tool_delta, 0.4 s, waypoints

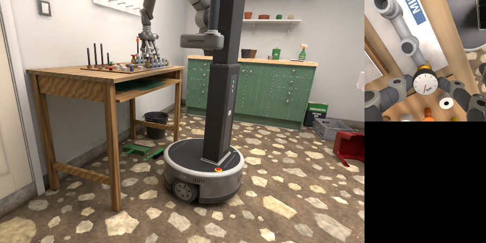R -251 66 1646, 2 100 -4, 65 -4 -76, 37, tips 0 -31 175, 30 97 176, 0 29 177, -30 97 176. Base. Camera 999, 1 32 95, 100 -5 0

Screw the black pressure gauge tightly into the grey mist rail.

R500500498500500493488t500500500i500500500m500500500r500500500 B500500500
